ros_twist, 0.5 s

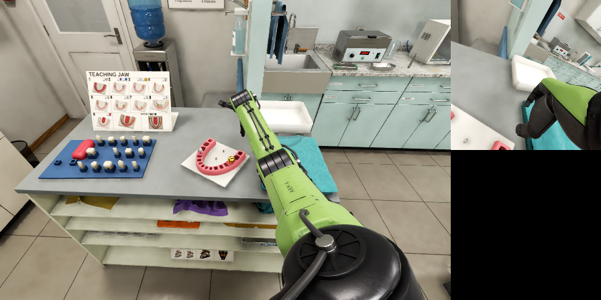R 587 -606 130, 5 1 -100, 28 -96 0, 26, tips 15 19 124, 15 75 125, 6 43 75, -10 40 66. Base. Head -42 42. Camera 111 -57 664, 55 -50 -67, -67 -74 0

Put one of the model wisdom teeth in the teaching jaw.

twist: {linear: {x: 0.002, y: 0.003, z: 0.001}, angular: {x: -0.01, y: -0.01, z: 0.00}}
gripper: {position: 0.026}
thumb: {thumb_x: 0.000, thumb_y: 0.000, thumb_z: 0.000}
index: {index_x: 0.000, index_y: 0.000, index_z: 0.000}
middle: {middle_x: 0.000, middle_y: 0.000, middle_z: 0.000}
ring: {ring_x: 0.000, ring_y: 0.000, ring_z: 0.000}
cmd_vel: {linear: {x: 0.102, y: 0.014}, angular: {z: 0.556}}
head: {pan: 0.00, tilt: 0.00}
